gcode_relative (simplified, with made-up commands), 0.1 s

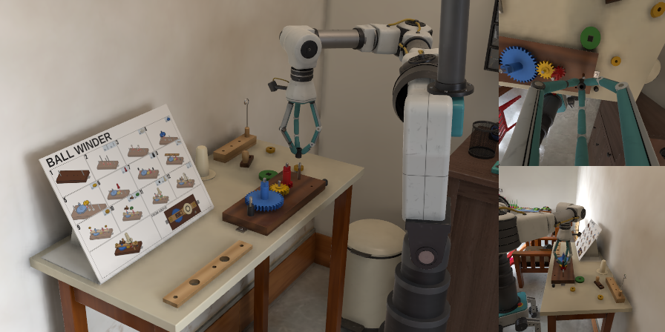R 358 -356 120, 0 0 -100, -64 -77 0, 12, tips 0 -12 199, 10 6 199, -12 7 200. Base. Camera 64 1324 869, 23 -88 -43, -97 -25 1

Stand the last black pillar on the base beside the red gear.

G91 G1 X-0.1 Y-0.5 Z-2.6 A0.0 B0.0 C0.0 S0.0
